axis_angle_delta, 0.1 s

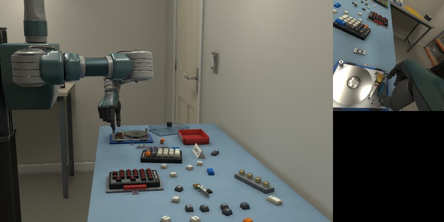R 315 118 906, 14 -6 -99, -35 -94 0, 28, tips 15 17 124, 15 76 125, 7 44 74, -10 40 66, -21 40 59. Base. Camera 297 -1285 1246, 15 97 -20, 99 -15 1

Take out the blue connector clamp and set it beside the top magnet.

position: 0.0 0.0 -0.3; rotation: -0.95 0.28 0.13 0.2; gripper: 2.7; thumb: 0.0 -0.1 0.0; index: 0.0 0.0 0.0; middle: 0.0 0.0 -0.1; ring: 0.0 0.0 -0.1; little: 0.0 0.0 0.0
base: 0.0 0.0 0.0
